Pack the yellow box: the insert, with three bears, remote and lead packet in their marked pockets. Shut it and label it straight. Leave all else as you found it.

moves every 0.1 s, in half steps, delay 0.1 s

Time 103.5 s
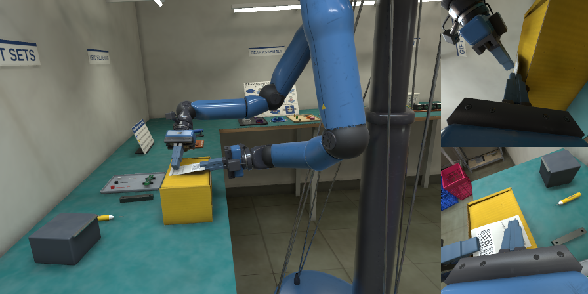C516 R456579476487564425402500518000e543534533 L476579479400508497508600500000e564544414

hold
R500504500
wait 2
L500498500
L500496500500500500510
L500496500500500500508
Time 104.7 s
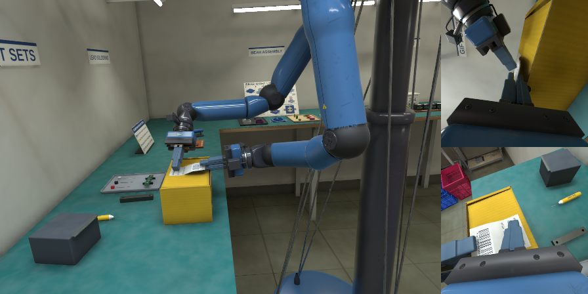C516 R456579477486564425402500518000e543534533 L476578480400509496509600500006e564543414

L518500500
L534498496
L538492482
R504504500 L534486462
R514504501 L526478437
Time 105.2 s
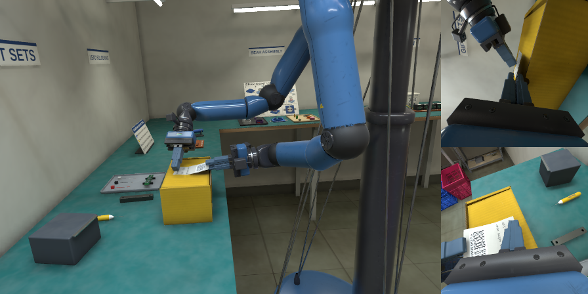C516 R456579477486564425402500518000e543534533 L482578478400509496509600500007e562542409

R524504500 L518470422500498500516
R532504501 L514460418
R538504502 L510450423500500500535
R540504502 L507442431
R540504502 L504440439500500502519
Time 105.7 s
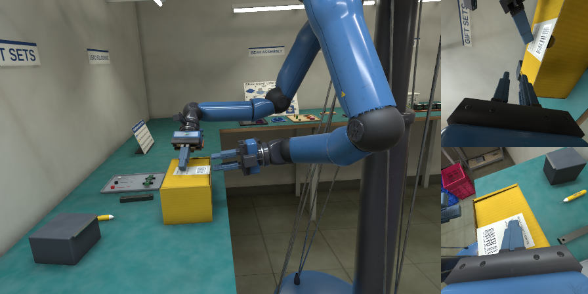C516 R463580477486564425402500518000e550538534 L487568458401509496509600500031e571532391

R542504502 L501452452
R542506502 L501466468
R538504502 L500482484500500500500
R532500503
R516482502
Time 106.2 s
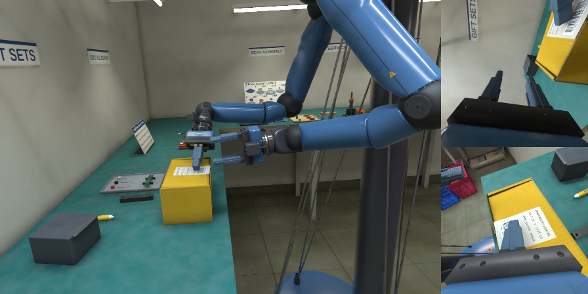C516 R474580477486564425402500518000e560542535 L488557446400509496509600500050e591523389

R501460506500500500522
R490444523 L500500500
R484436542500500500540
R482432556500498500540
R480432562500498498538
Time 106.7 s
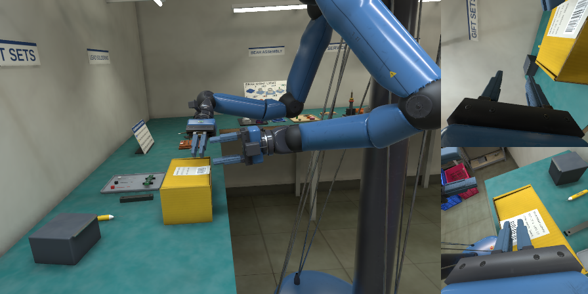C516 R474569482486564425402499518022e561543536 L488557446400509496509600501050e591523389

R483446552500500498500
R487464533
R494482517
hold
hold
